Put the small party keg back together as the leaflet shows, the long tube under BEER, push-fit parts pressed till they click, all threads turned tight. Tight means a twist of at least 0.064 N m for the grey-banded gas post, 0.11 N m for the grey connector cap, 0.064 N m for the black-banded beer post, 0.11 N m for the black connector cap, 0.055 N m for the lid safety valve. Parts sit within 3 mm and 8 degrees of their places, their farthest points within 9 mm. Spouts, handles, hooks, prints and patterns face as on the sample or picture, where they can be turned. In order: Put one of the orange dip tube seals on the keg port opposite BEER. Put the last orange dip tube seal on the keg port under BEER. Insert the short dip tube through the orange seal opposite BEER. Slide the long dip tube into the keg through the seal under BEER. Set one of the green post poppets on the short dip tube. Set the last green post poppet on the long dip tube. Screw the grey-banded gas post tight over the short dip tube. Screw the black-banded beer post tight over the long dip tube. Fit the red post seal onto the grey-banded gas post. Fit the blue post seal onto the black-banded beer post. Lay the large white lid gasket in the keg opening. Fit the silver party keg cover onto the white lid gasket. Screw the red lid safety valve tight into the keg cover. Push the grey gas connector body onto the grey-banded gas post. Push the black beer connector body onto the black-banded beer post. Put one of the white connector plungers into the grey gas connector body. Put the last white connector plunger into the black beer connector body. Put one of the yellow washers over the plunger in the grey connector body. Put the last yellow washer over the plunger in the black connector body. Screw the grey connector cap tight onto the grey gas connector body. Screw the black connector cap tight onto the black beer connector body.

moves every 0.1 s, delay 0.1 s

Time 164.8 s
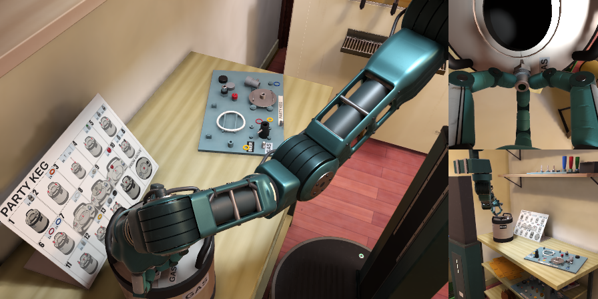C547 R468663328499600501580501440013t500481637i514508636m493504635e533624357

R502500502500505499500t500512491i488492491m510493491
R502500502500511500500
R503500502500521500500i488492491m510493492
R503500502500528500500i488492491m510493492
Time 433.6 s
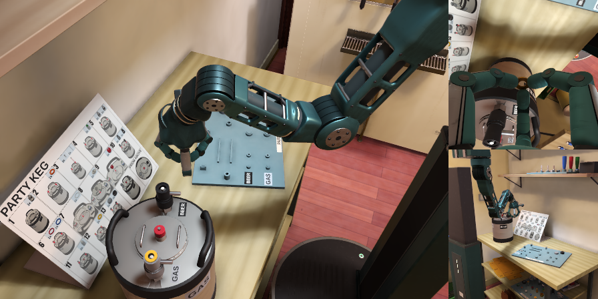C547 R477657387499600501595501468015t500483636i513508637m487508637e549632394

R482463456500488500500
R484471458500488500500
R489483466500491500500
R493494476499494500500
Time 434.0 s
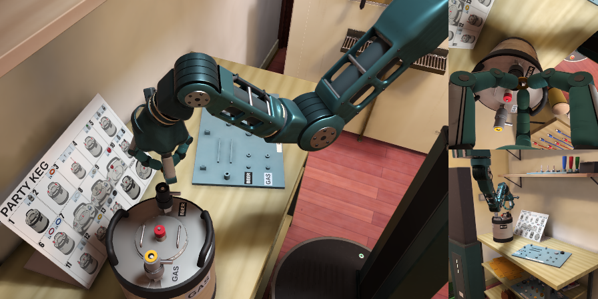C547 R471645370499600501599501483015t500483636i513508637m487508637e540624385

R497500488499497500500
R499500496
hold
hold
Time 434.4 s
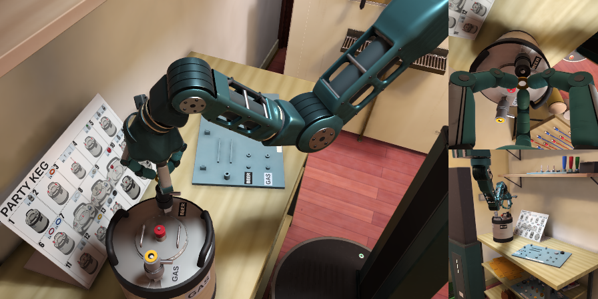C547 R470645366500600501599501486015t500483636i513508637m487508637e539623383

R499510501
R499519502499500499500
R500520502
R501515501
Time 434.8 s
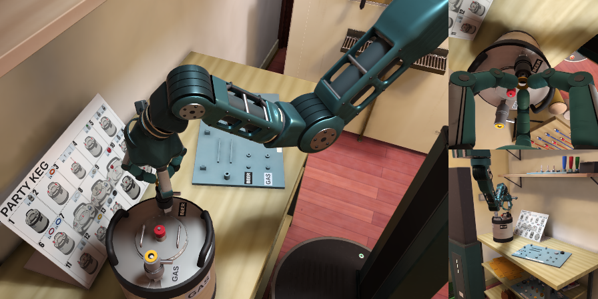C547 R470650367501600500599499486015t500483636i513508637m487508637e541625385

R501508500
R500503500
hold
hold
Rt500501500i496497497m504497497
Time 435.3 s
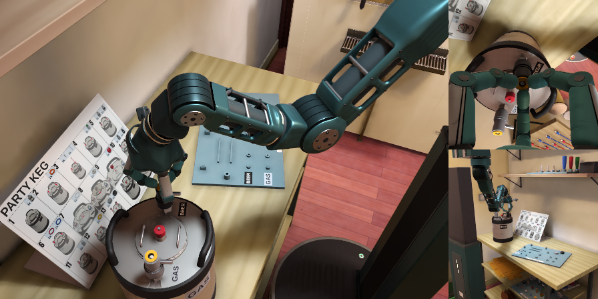C547 R470652367500600500599500486015t500483636i513508637m487508637e542625385

Ri499499499m501499499
Rt500499500i501500500m499500500
Ri501501500m499501500
Rt500497500i502501500m498501500
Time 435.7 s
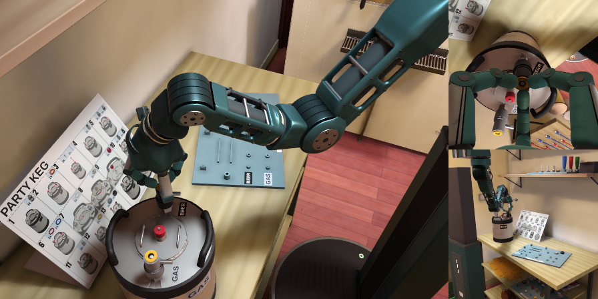C547 R470652367500600500599500486016t500482636i514508637m486508637e542625385

Rt500494500i506504500m494504500
Rt500496500
hold
hold
